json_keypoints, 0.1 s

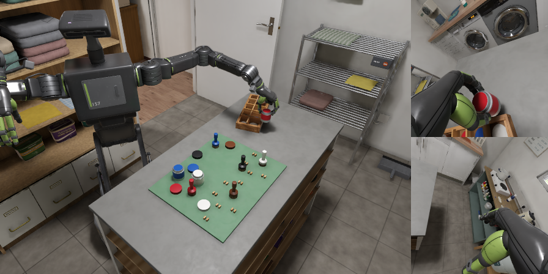R 410 -270 381, 0 0 -100, 100 0 0, 96, tips 15 -12 123, 21 106 124, 4 106 125, -13 107 122, -28 104 102. L 251 747 129, 0 0 -100, -47 -88 0, 43, tips 15 -16 124, 24 -74 125, 6 -74 125, -10 -43 56, -22 -42 51. Base. Camera 1272 53 908, -74 26 -62, 34 94 0
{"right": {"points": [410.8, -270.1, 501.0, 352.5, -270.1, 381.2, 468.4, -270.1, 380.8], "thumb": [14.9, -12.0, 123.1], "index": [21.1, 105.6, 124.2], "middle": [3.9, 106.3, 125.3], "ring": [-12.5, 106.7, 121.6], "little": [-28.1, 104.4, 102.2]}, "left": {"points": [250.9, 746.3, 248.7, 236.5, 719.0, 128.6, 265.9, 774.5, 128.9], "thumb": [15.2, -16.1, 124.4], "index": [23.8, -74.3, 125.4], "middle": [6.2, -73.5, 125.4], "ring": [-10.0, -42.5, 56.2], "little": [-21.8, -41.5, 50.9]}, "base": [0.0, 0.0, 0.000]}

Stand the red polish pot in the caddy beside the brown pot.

{"right": {"points": [410.5, -270.4, 501.0, 352.3, -270.3, 381.2, 468.3, -270.3, 380.9]}, "left": {"points": [200.1, 762.4, 248.4, 189.0, 741.4, 128.3, 211.5, 784.0, 128.5], "thumb": [18.0, -51.0, 114.3], "index": [21.8, -56.6, 121.4], "middle": [5.8, -54.9, 119.2], "ring": [-10.0, -43.1, 56.3], "little": [-21.1, -40.7, 51.2]}, "base": [0.0, -0.1, 0.000]}
